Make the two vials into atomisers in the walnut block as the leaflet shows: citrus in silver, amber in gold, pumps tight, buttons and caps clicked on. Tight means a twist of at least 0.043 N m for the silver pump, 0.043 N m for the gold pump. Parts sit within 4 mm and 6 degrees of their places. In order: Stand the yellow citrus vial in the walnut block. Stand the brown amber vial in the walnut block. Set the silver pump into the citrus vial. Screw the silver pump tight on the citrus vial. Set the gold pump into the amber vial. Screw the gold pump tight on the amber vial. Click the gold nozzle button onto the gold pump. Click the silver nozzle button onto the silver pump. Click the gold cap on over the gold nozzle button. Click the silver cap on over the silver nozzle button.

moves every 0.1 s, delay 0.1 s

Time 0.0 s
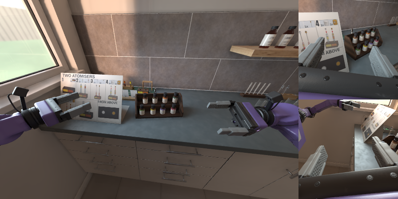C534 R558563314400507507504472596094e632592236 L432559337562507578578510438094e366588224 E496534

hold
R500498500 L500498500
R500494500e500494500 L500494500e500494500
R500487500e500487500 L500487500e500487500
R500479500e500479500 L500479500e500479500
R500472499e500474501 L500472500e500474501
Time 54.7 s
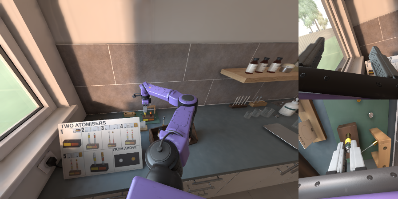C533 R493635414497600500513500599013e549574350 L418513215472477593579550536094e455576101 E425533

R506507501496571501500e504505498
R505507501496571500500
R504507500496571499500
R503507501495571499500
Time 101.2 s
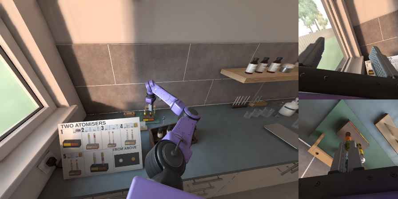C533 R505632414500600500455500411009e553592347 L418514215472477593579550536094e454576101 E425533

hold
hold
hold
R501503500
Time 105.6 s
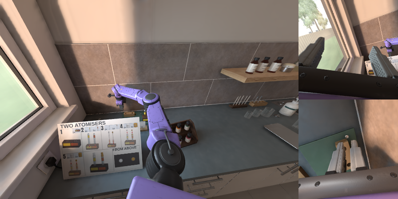C533 R440640428495597522499478597015e504576360 L418513215472478593579550536094e454576100 E425533

Re494484498
Re493483497
Re492482496
Re491481495
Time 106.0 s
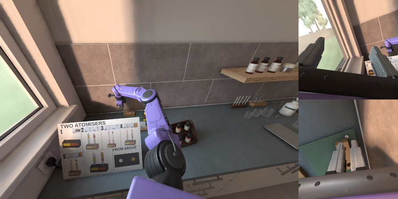C533 R440639429495597522500478597015e502571359 L418513215472478593579550536094e454576100 E425533

Re490481494
Re487481493
Re485481492
Re483481491
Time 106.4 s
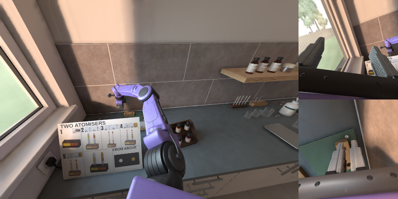C533 R440639429495597522499478597015e498563357 L418513215472478593579550536094e454576100 E425533

Re481482490
Re480484490
Re482488491
hold
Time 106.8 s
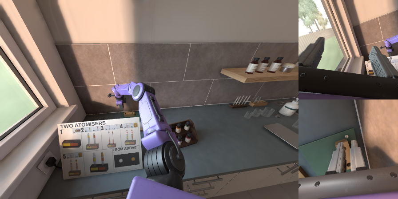C533 R440640429495597522500478597015e491558354 L418513215472478593579550536094e454576100 E425533

hold
hold
hold
R499506501
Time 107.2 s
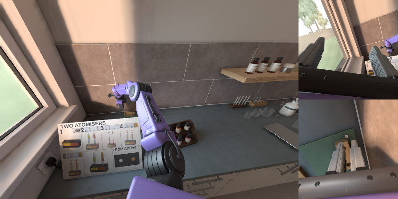C533 R440639429495597522500478597015e490557353 L418513215472478593579550536094e454576100 E425533

R497513502
R495523505
R494528506
R495527507
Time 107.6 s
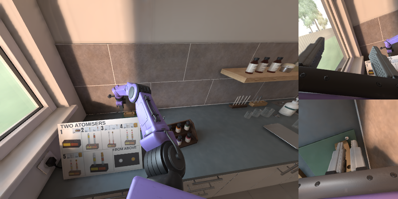C533 R439644430495597522500478597015e487563354 L418513215472478593579550536094e454576100 E425533

R496520505500499500500
R498511503
hold
hold
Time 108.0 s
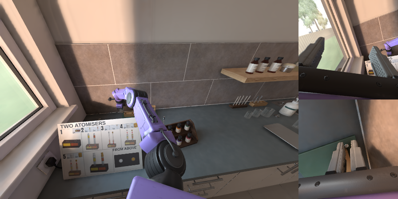C533 R438651431495597522499478598015e485568354 L418513215472478593579550536094e454576100 E425533

hold
R500501500
hold
hold
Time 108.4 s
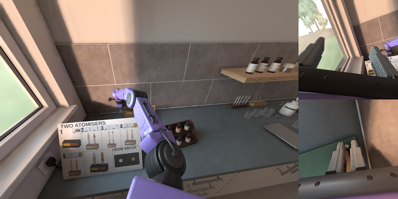C533 R438651431495597522499478597015e485568354 L418513215472478593579550536094e454576100 E425533

R500505500
R499510500501501500500
R499516500
R499519501
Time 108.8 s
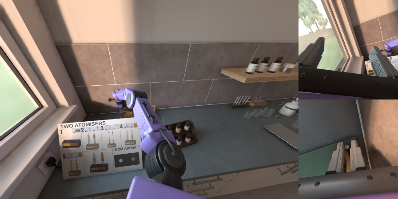C533 R438653431495597522499477597015e485569354 L418513215472478593579550536094e454576100 E425533

R500517500
R500513500
hold
hold
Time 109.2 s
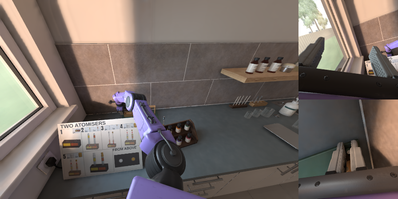C533 R438658431495597523500477597015e484573354 L418513215472478593579550536094e454576100 E425533

R500500500
R500500500500500500492
hold
hold
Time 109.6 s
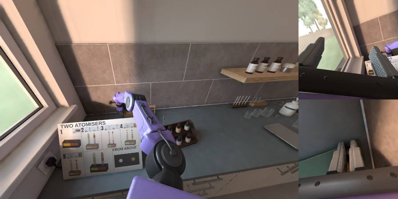C533 R437658431495597523500477597009e484573354 L418513215472478593579550536094e454576100 E425533

hold
R500500500500500500497
hold
hold
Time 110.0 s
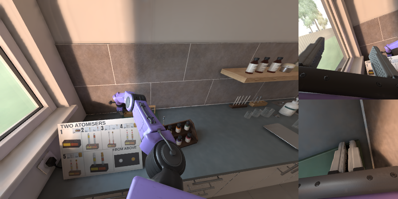C533 R437658431495597523500477597009e484573354 L418513215472478593579550536094e454576100 E425533

hold
R499494501
R498484501
R496464500
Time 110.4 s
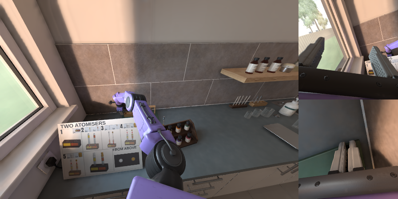C533 R437657431495597523500477597008e484572354 L418513215472478593579550536094e454576100 E425533

R497447498500501501500e505467497
R509438495498507502500
R526440490496514503500
R549455486493524504500
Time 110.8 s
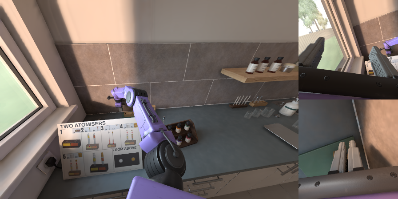C533 R438641431494597523503478597008e489559353 L418513215472478593579550536094e455576100 E425533

R566472482491530504500e554456495
R576485480490534504500e555462493
R579490479489535504500e549465488
R577491479490536503500e538466483
